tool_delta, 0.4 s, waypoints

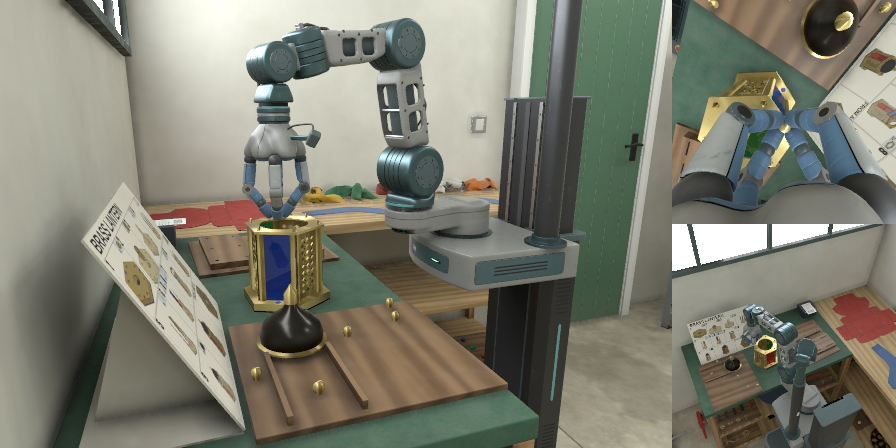R -112 185 876, 0 100 -1, -100 0 -9, 9, tips 0 -13 156, 15 0 157, 0 15 156, -13 0 156. Base. Camera 394, 0 24 97, 100 1 0

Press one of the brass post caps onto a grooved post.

R423548504500500500491t500512493i478500487m500479488r521500487 B500500500
